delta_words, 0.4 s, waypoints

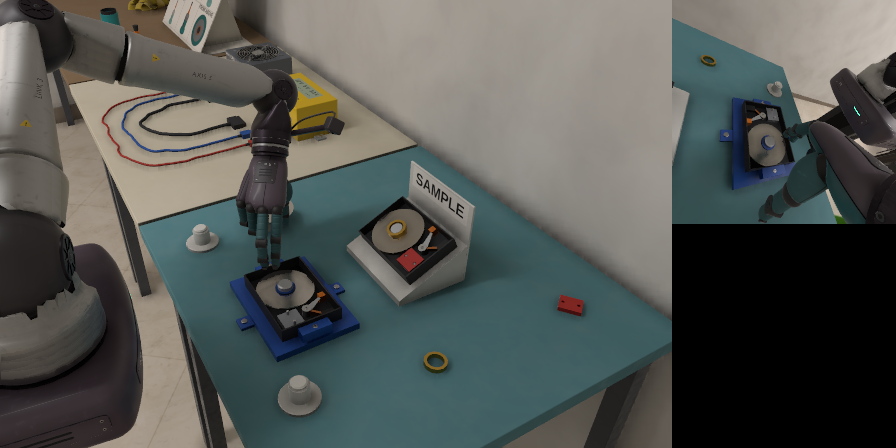R -100 589 787, 1 100 -2, -12 -2 -99, 96, tips 15 -13 123, 24 106 124, 6 106 125, -10 40 66, -22 39 59. Base. Camera 668, 0 58 82, 100 1 0

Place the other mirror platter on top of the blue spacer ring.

R left 34 down 10 away 164 tipnear 2 ccw 24t500500500i500500500m500500500r500499500l500500500 B500500500
